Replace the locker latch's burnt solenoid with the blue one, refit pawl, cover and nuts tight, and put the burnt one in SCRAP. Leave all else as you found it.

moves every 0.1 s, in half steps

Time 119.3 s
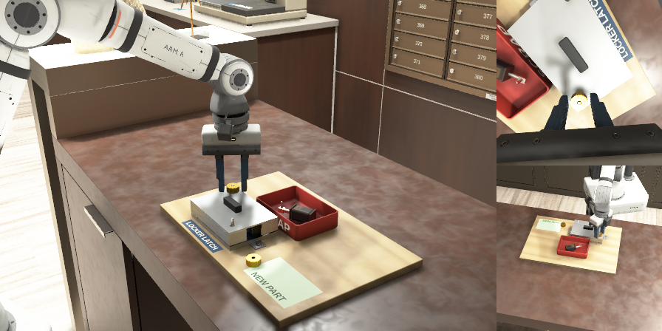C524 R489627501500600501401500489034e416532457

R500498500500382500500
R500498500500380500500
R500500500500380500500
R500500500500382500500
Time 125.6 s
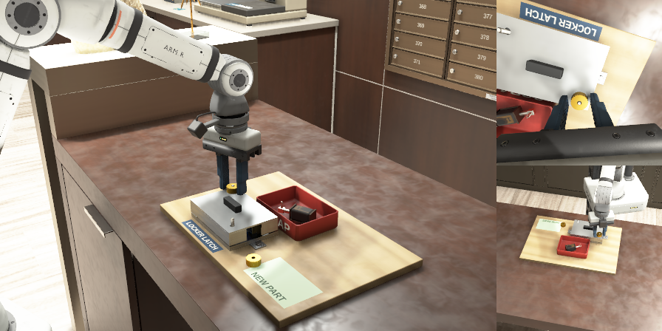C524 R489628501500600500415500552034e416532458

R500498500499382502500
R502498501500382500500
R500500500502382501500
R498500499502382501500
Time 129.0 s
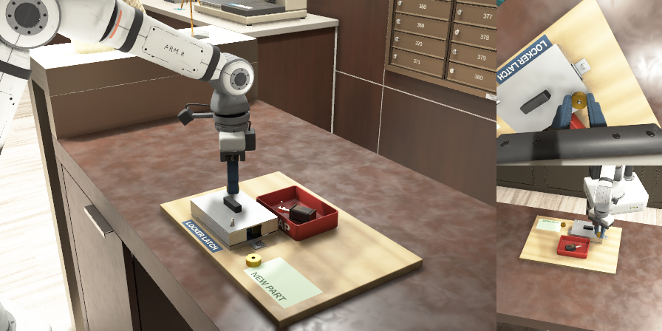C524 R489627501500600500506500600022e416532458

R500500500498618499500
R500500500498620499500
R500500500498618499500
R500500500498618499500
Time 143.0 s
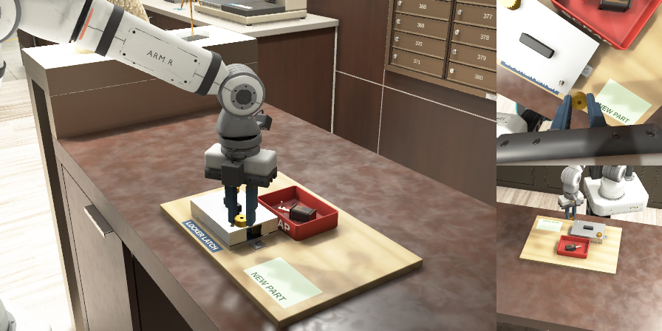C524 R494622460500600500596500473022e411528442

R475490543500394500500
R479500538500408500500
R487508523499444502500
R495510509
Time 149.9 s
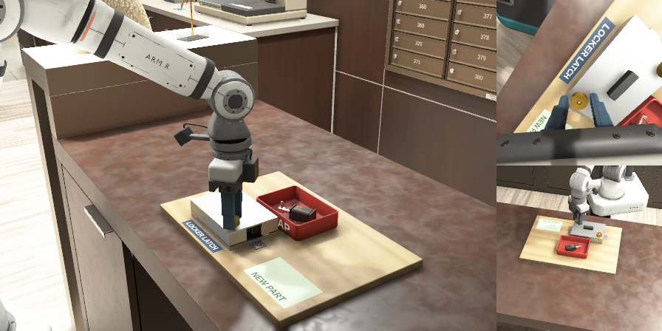C524 R490627467500600499514501599033e410528444

R500498500500432500500
R500498500500476500500
hold
hold
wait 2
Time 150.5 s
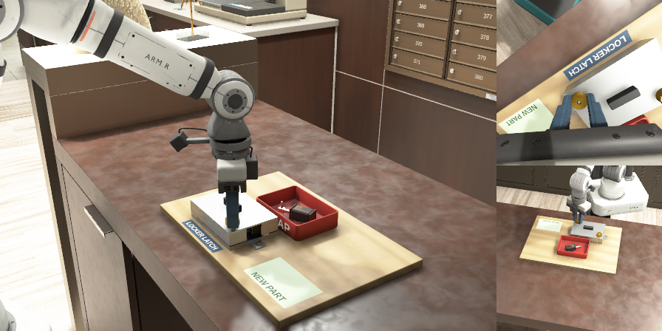C524 R490627467500600499494501600023e410528444

hold
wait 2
R500498500500550500500
R500498500500600500500
R500498500500618500500
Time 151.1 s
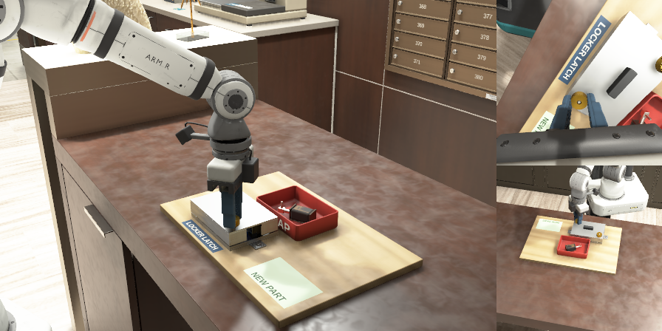C524 R490627467500600500541501591023e410528444

R500498500500618500500
R500498500500618500500
R500498500498618499500
R500498500498618499500
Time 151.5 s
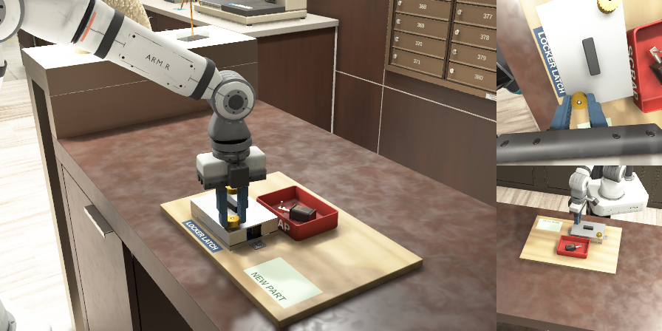C524 R490627467499600500597501525023e410528444

R500498500498620499500
R500498500500620500500
R500498500500618500500
R500498500498618499500
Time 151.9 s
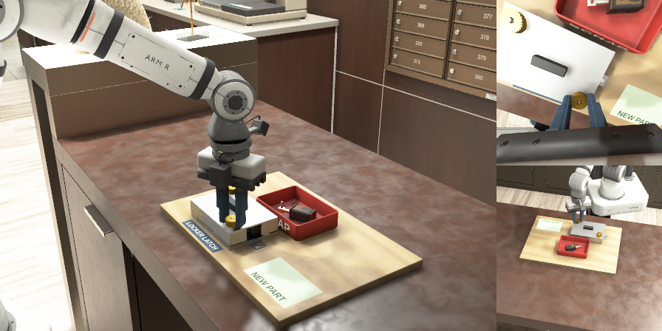C524 R490627467499600500580501440023e410528444

R500498500498618499500
R500498500500618500500
R500498500501620498500
R500498500498620499500
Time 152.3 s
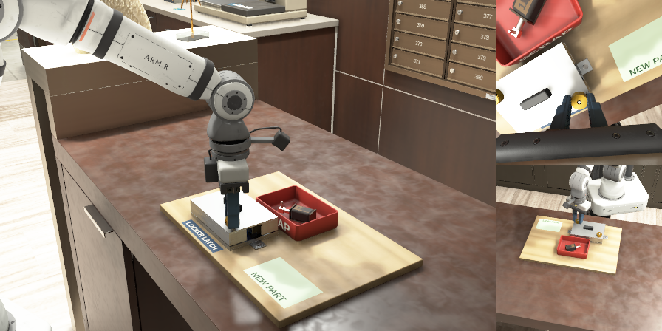C524 R490627467500600501503501400023e410528444

R500498500498618499500
R500498500498618499500
R501498498498618499500
R501498498500618500500
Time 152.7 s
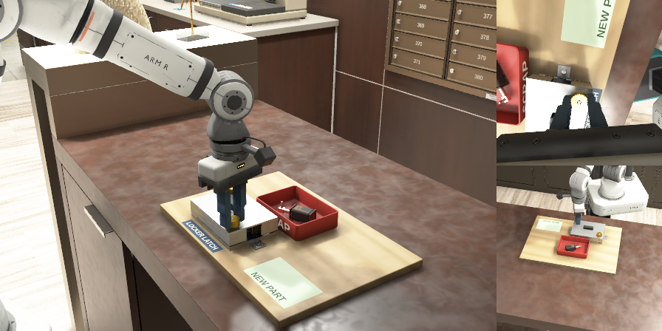C524 R490627467500600501424500435023e410528444

R501498498498620499500
R501498498498620499500
R501498498498618499500
R501498498498618499500
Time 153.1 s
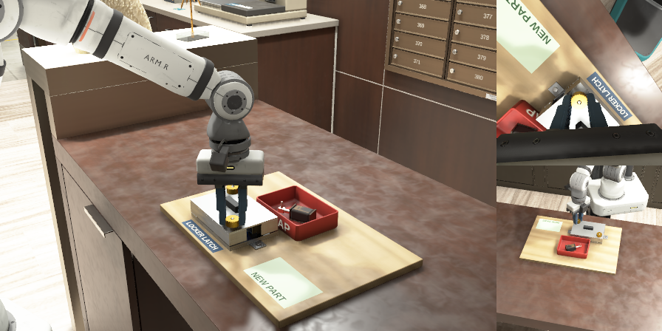C524 R490627467500600500402500519023e410528444

R501498498498618499500
R501498498500620500500
R501498498500612500510
R501498498498568499500
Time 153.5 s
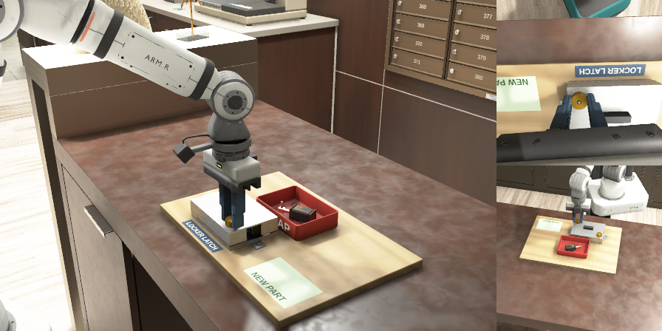C524 R490627467500600500448500585023e410528444

R501498498498524499500
hold
hold
hold
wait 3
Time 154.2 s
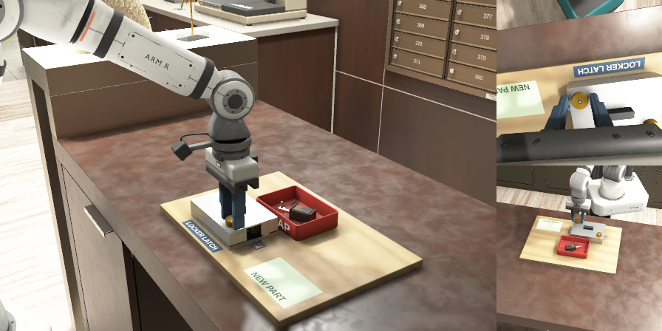C524 R490627467500600499451501587033e410528444

hold
R498502499
hold
R499500502
hold
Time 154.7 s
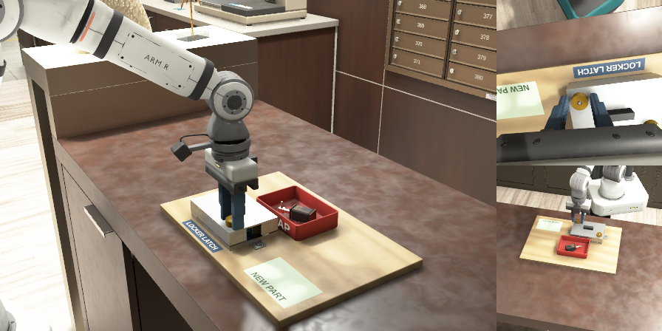C524 R490627467500600499451501587033e410528444

hold
R501500498502450501500
R500500500502400501500
R500500500502384501500
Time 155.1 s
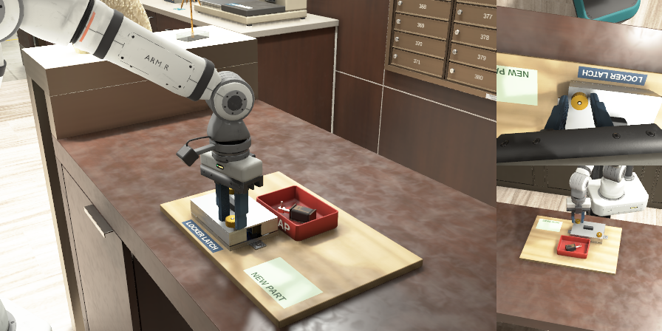C524 R490627467500600500423500564033e410528444

R500498500502382501500
R500498500500382500500
R500500500500382500500
R500500500500380500500
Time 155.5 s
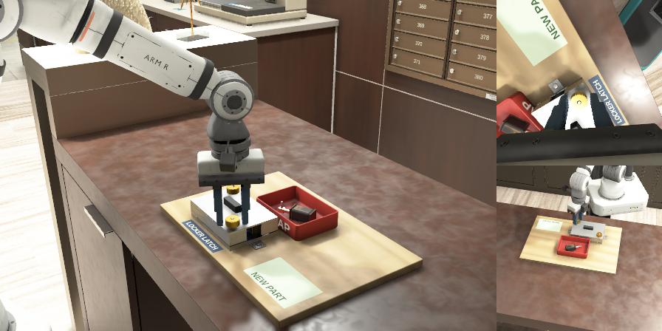C524 R490627467500600500402500481033e410528444

R501500498502380501500
R500500500502382501500
R500500500500382500500
R500500500500382500500
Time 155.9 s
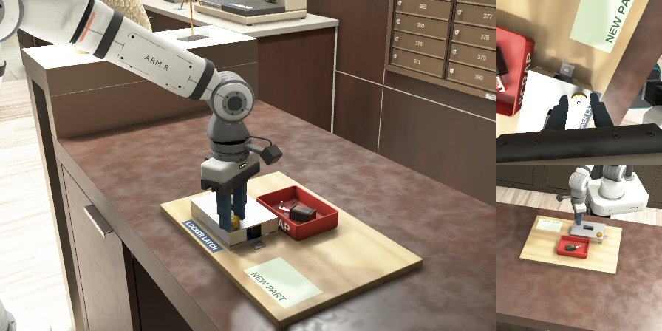C524 R490627467500600500454500411033e410528444

R500498500500382500500
R500498500500382500500
R500500500500380500500
R500500500500380500500
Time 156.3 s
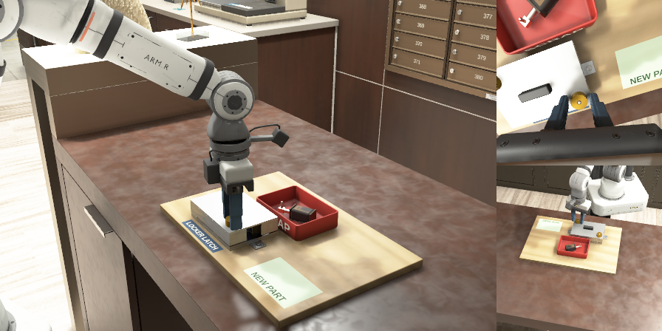C524 R490627467500600500541500409033e410528444

R501500498500382500500
R500500500500382500500
R500500500500382500500
R500500500500382500500
